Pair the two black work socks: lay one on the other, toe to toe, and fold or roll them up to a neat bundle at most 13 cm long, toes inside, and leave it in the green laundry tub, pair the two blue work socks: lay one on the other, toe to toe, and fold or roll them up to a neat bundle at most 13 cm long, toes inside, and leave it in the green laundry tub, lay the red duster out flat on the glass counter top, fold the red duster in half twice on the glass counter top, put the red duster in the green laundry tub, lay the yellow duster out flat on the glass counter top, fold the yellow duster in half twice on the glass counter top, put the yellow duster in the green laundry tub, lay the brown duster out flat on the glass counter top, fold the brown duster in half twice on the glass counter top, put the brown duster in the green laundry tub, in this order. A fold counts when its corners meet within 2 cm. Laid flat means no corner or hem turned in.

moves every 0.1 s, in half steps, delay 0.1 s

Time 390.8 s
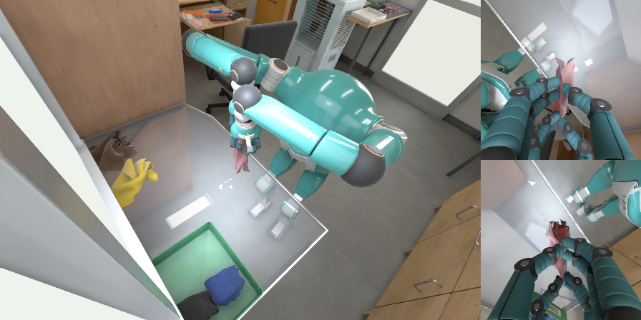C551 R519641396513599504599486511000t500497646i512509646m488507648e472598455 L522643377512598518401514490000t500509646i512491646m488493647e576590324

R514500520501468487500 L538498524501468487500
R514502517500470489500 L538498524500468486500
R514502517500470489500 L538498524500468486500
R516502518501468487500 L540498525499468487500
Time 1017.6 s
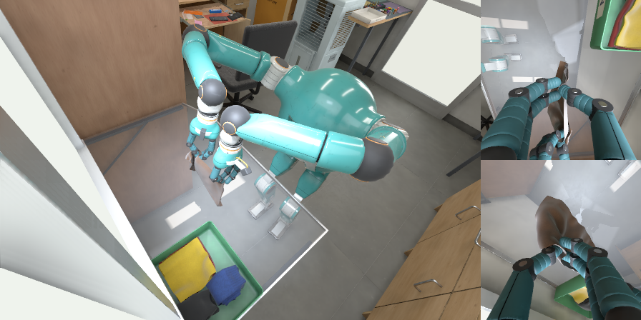C551 R482649372484598487598514486000t500495646i512506647m488504647e473593452 L503647347493600494423491436000t500505642i512492645m488493645e578585325

R472472475500498503500e507488482 L473468473494500506500
R467474470e508486477 L469470472493500507500
R465476470499498504500 L466474469494500509500
R463478469 L462474468494500509500
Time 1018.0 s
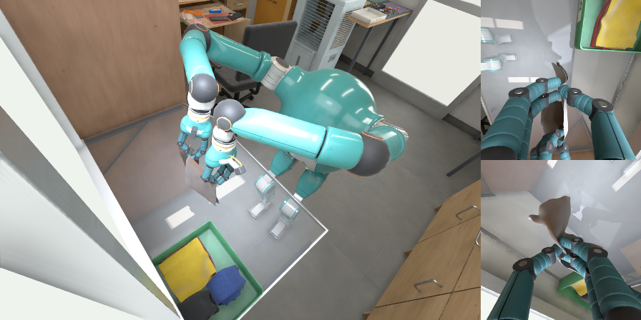C551 R476642367484598486598515488000t500495646i512506647m488504647e475591448 L497640341490599491424487437000t500505642i512492645m488493645e576584328

R462482468497498503500 L462478468493500507500
R465482470497496503500 L465478470494500506500
R479488482 L479486482496500504500
R493494493
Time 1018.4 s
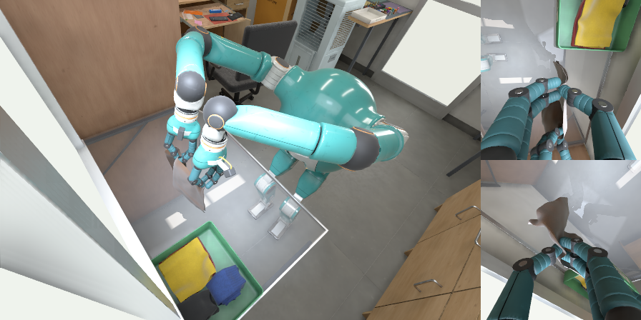C551 R468637360482597484598516490000t500495646i512506647m488504647e476591442 L489634334485598487425480437000t500505642i512492645m488493645e571585333

hold
hold
hold
hold
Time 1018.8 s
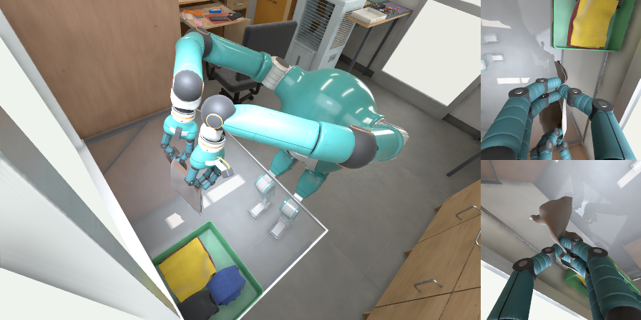C551 R467637359482597484598517490000t500495646i512506647m488504647e476591442 L488634334484598487425479438000t500505642i512492645m488493645e572585333

hold
hold
hold
hold
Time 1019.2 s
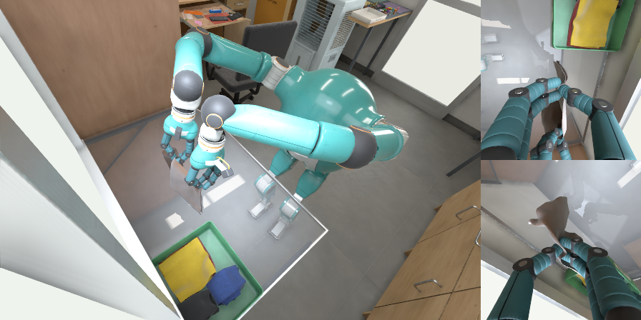C551 R467637359482597484598517490000t500495646i512506647m488504647e476591442 L488634334484598486425479438000t500505642i512492645m488493645e572585332

hold
hold
hold
hold
